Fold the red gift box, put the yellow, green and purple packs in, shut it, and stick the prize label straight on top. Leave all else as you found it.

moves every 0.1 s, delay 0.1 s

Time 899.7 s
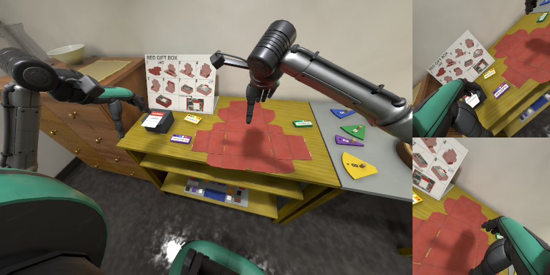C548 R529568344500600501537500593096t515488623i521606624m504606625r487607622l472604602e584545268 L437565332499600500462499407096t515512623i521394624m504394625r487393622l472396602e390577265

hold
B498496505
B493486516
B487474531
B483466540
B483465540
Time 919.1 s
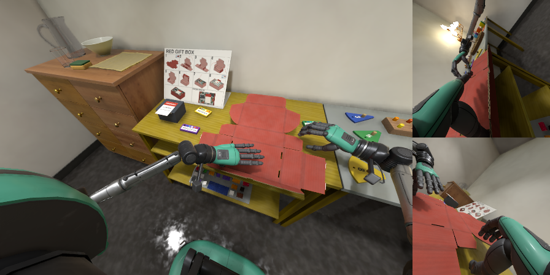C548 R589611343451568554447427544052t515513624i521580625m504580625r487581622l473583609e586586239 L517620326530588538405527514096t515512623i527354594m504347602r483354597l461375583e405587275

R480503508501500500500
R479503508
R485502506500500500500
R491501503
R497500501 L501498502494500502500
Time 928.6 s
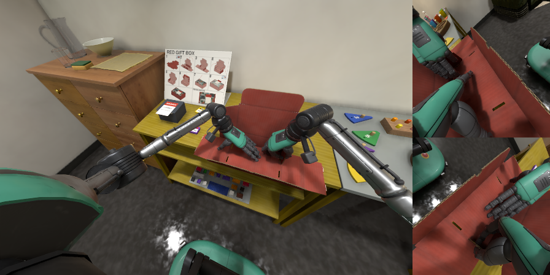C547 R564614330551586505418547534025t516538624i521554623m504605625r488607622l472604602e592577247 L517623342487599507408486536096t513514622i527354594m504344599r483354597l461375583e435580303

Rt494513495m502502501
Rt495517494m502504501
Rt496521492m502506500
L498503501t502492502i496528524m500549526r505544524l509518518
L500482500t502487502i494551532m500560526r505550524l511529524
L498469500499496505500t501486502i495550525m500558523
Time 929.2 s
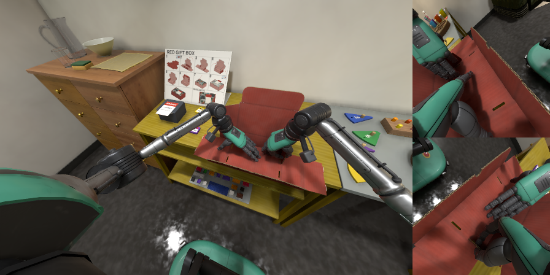C547 R564614330552585505419547533025t515538624i521553623m504604626r488607622l472604602e591576248 L517623341487599507408486536096t514513622i526359600m504347602r484361604l463378587e435579303

L493470501498489504500t500489501i497535510r501521504
L493474500496484501500i499510502m500512501r500511501l502507503
L493481499495482500500i500506500m500505500r500506500
L492485498494482500500t500497499m500505500r500506500l501503501
L492487498494481500500t500501499m500505500l500503501
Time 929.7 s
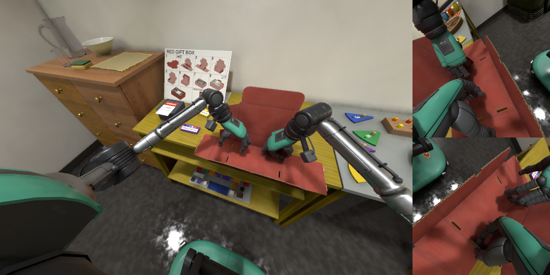C547 R564614329552585505419547533025t515539624i521554623m505604626r488607622l472604602e591576247 L514608339484599500403485520072t515496625i521410626m504407625r487409621l472406607e431577304

L492486498494481499500t500499499m500505500l500504502
L493487498494481499500t500502500i500501500m501500500r500501500
L493487498494481499500t501489500i500506500m500503500
L492490500494481499500t500498500i500500501m500501500
L492493502493481499500t500494500i500502500m500503500
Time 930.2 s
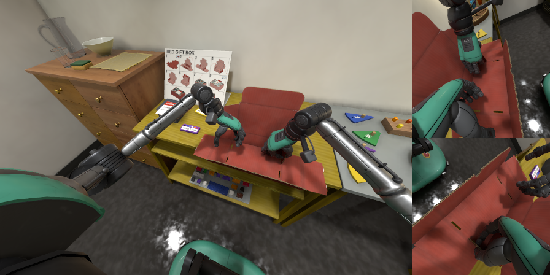C547 R564614329552585505419547533025t515539624i521554623m505604626r488607622l472604602e591576247 L510601337488598486402487488066t515494625i521415625m504412625r487412621l473412610e424577302

L491497505492481499500t500503500i500497500m500501500l499498499e487498496
L490501508492482498500t500502500m500500499
L488505511492483498500m500499500
L488507512491483498500l499496499
L488508513491482498500
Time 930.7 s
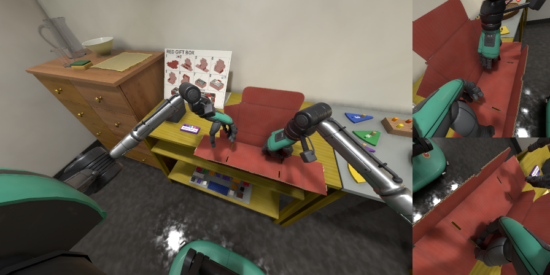C547 R563614329552585505419547533025t515539624i521554623m505604626r488607622l472604602e591576247 L505599338498596472410486459063t515492625i521414625m504414625r487412621l473414610e418577299

L489508513491482498500
L489509513491482498500l501500500
L489508513491482498500l501501500
L489508513491483498500
L489507513491483498500
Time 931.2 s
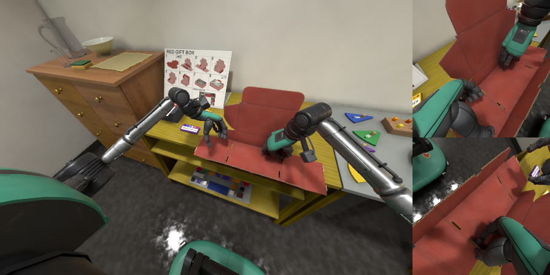C547 R563614329552585505419547533025t515539624i521554623m505604626r488607622l472604602e591576247 L500602343513590459426481435064t515492625i521414625m504413625r487412621l473411609e413578295

L490507513491482498500l499496499
L490508513491482498500l499496499
L490507514492482498500
L491507515492483498500l499500500
L493507517491483498500l500501500
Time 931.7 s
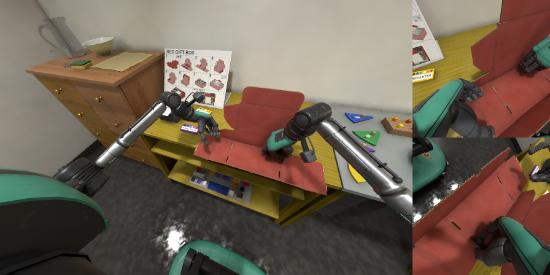C547 R564614329552585505419547533025t515539624i521554623m505604626r488607622l472604602e591576247 L495604348529583453445474420064t515492625i521414625m504413625r487412621l473410609e410579292

L500507524493486498500
L510506535496492499500
L521504533
L529504517
L525504495500500501500
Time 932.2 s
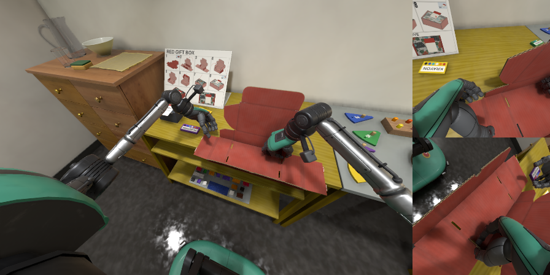C547 R564614329552585505419547533025t515539624i521554623m505604626r488607622l472604602e591576247 L497606360542577452463466414064t515492625i521414625m504413625r487412621l472411609e418580296

L513504478
L502504468
L499504464
L506504465
L516505469
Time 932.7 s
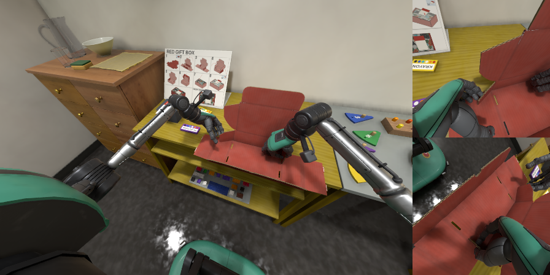C547 R564614329552585505419547533025t515539624i521554623m505604626r488607622l472604602e591576247 L503607350542577453464466413065t515492625i521413625m504413625r487412621l472411609e416582292

L526505475
L532504483
L534503492i500502500
L532503502
L527503507
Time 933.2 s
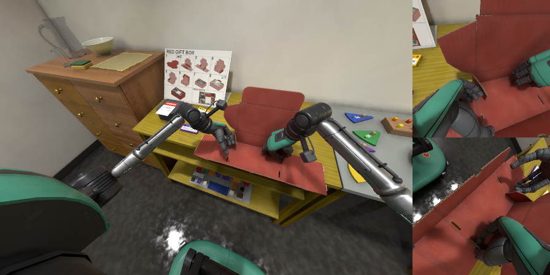C547 R563614329552585505419547534025t515539624i521554623m505604626r488607622l472604602e591576247 L514609338542577452464466413064t515492625i521414625m504413625r487412621l472411609e419586290

L520502509
L509502507
L496501503i500499500
Rt496509497m500503500 L481500500
Rt496513495m499505499 L467499498
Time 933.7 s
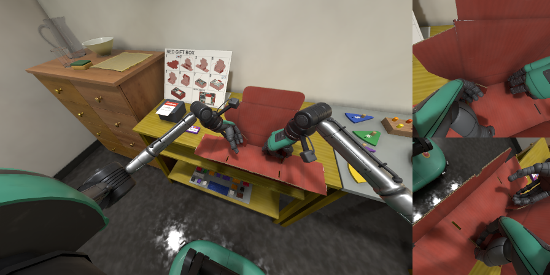C547 R564614329552585505419548534025t515539624i521554623m504604626r488607622l472604602e591576247 L521609340542577452464466413063t515492625i521415625m504414625r487412621l472411609e426587293

Rt496515495m499507499 L460498499i500499500
Rt496519493m499509499 L457497503
Rt496521492m500508499 L456496500
Rt496524491m501508499 L455495489
L454495478
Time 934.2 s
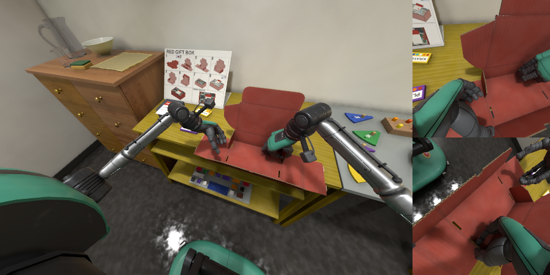C547 R564614329552585505419548533026t515538624i521554623m503605625r488607622l472604602e591576247 L502607339542577453464466413064t515492625i521414625m504413625r487412621l472411609e410583287

L454496471
L460501464
L470508458
L487512460
L507511471
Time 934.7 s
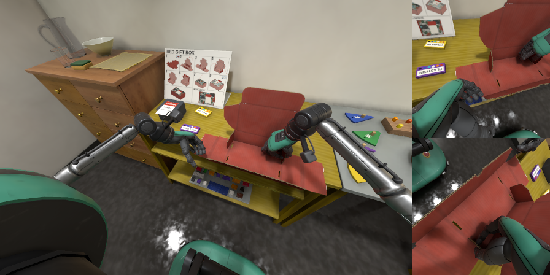C547 R564614329552585505419548534025t516540624i521555623m503605624r488607622l472604602e591576247 L481606323542577453464467413064t515492625i521414625m504413625r487412621l472411609e388572269

L521505490
L525499510
L525494524
L526493528
L530494523
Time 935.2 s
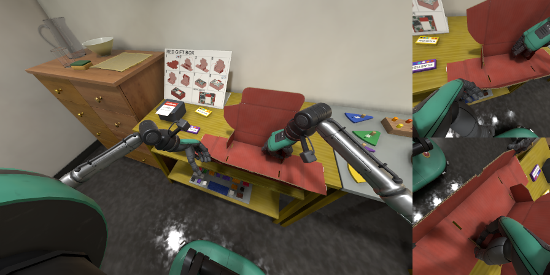C547 R564614329552585505419548534025t516540624i521555623m503605624r488607622l472604602e591576247 L488607320542577452464466413063t515492625i520415625m504413625r487413621l472411609e391575271

L535497514
L537499503
L536502493500500499500i501498500
L531504485
L524506480
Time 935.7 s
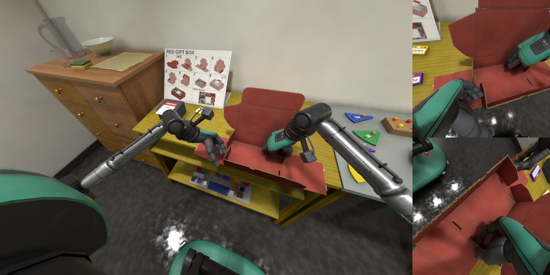C547 R564614329552585505419548534025t516540624i521555623m503605624r488607622l472604602e591576247 L504605324542577452464466413064t515492625i520414625m504413625r487412621l472411609e405583282

L516507480i501499500
L510507483
L503504493i501500500
L497501505i500501500
L494499511m500501500
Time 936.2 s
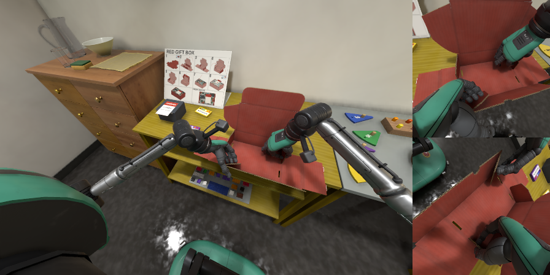C547 R564614329552585505419548534025t516540624i521555623m503605624r488607622l472604602e591576247 L511608315542577453464467413065t515492625i522412625m504413625r487413621l472411609e408586280

L496500509i499501500
hold
hold
hold
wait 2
L501502503
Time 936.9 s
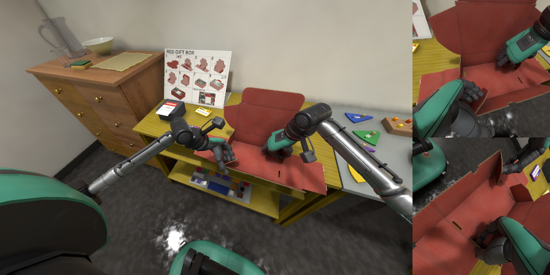C547 R564614329552585505419548534025t516540624i521555623m503605624r488607622l472604602e591576247 L510607318542577452463466413064t515492625i521413625m504413625r487413621l472411609e407585280

L501503504i500501500
hold
hold
hold
L490498514
L479494526
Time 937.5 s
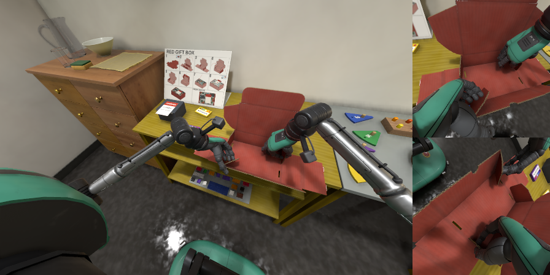C547 R564614329552585505419548534025t516540624i521555623m503605624r488607622l472604602e591576247 L510607318542577452463466413064t515492625i521414625m504413625r487413621l472411609e407585281

L468493530
L467494524
L477497515
hold
hold
